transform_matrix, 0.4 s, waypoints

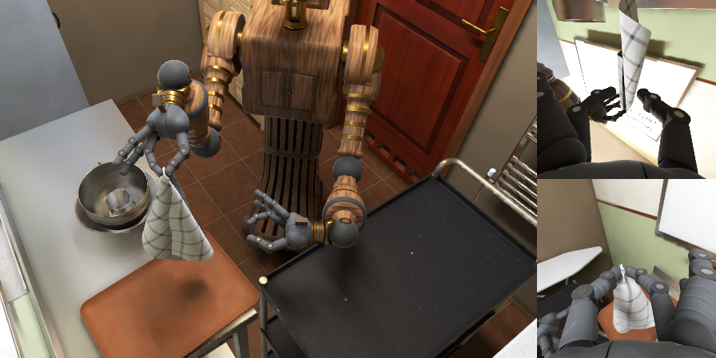R 738 -179 481, 95 15 -28, 16 -99 1, 0, tips 0 -14 146, 23 89 140, 0 4 148, -23 88 140. L 700 3 240, 21 -97 9, 98 21 0, 30, tips 0 25 145, 23 -103 129, 0 -23 146, -23 -103 129. Camera 1288 153 1180, -62 -12 -77, -19 98 0
right matrix: 0.277 0.159 0.948 0.738 0.053 -0.987 0.150 -0.179 0.960 0.008 -0.281 0.481; gripper: 0.000; thumb: 0.000 -0.014 0.146; index: 0.023 0.089 0.140; middle: 0.000 0.004 0.148; ring: -0.023 0.088 0.140
left matrix: 0.018 0.978 0.208 0.700 -0.086 0.209 -0.974 0.003 -0.996 0.000 0.088 0.240; gripper: 0.030; thumb: 0.000 0.025 0.145; index: 0.023 -0.103 0.129; middle: 0.000 -0.023 0.146; ring: -0.023 -0.103 0.129

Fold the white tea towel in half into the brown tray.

right matrix: 0.307 0.206 0.929 0.747 0.067 -0.979 0.195 -0.143 0.949 0.003 -0.315 0.455; thumb: 0.000 -0.007 0.143; index: 0.023 0.089 0.139; middle: 0.000 -0.006 0.144
left matrix: 0.018 0.978 0.209 0.700 -0.087 0.209 -0.974 0.003 -0.996 -0.001 0.088 0.240; thumb: 0.000 0.024 0.145; middle: 0.000 -0.023 0.147
